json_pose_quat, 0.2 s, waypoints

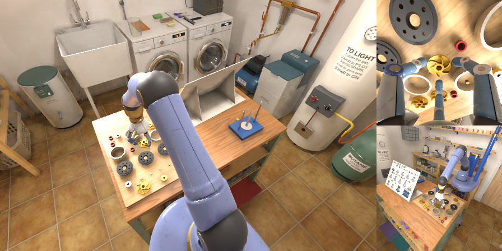R 586 50 34, 0 1 -100, 92 40 0, 60, tips 0 -38 147, 33 19 147, -33 19 147. Base. Head -29 49. Camera 9 114 754, 58 -32 -75, -48 -88 0
{"arm": {"position": [0.586, 0.050, 0.034], "rotation": [0.003, -0.549, -0.836, -0.003], "gripper": 0.060, "thumb": [0.000, -0.038, 0.147], "index": [0.033, 0.019, 0.147], "middle": [-0.033, 0.019, 0.147]}, "base": [0.000, 0.000, 0.000], "head": [-0.499, 0.849]}

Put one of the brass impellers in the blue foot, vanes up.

{"arm": {"position": [0.586, 0.049, 0.031]}}
